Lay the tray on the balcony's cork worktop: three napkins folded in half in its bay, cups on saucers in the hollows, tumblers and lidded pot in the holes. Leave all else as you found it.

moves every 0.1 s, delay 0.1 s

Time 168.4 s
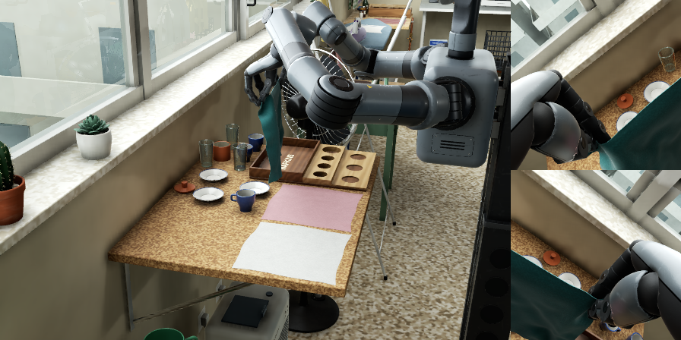C522 R518614691498600493403500524000t513546623i524549625m506555625r487548621e594613749 L506614651502600507594500466000t507453621i523460621m506443628r487453621e542587553

hold
hold
hold
hold
hold
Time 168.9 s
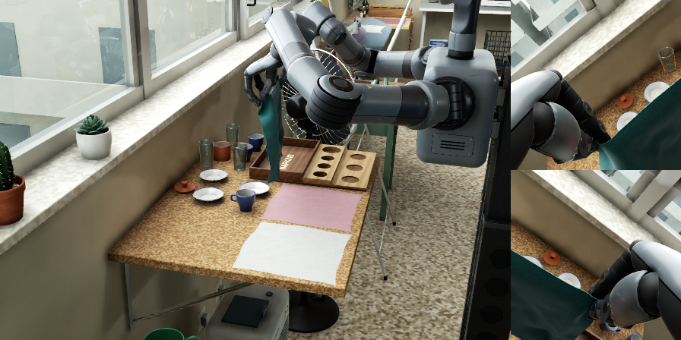C522 R518614691498600493403500524000t513546623i524549625m506555625r487548621e594613749 L506614651502600507594500466000t507453621i523460621m506443628r487453621e542587553

hold
hold
hold
hold
hold
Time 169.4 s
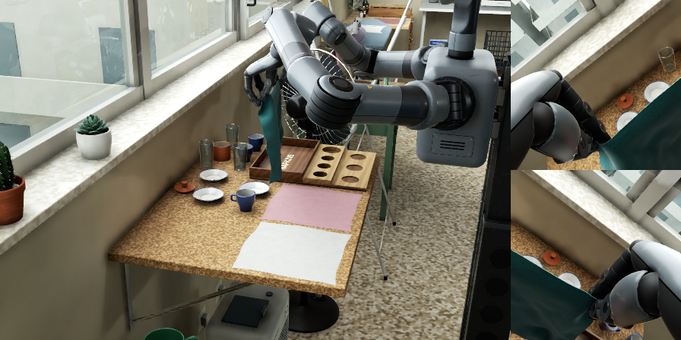C522 R518614691498600493403500524000t513546623i524549625m506555625r487548621e594613749 L506614651502600507594500466000t507453621i523460621m506443628r487453621e542587553

hold
R500500499
hold
hold
hold
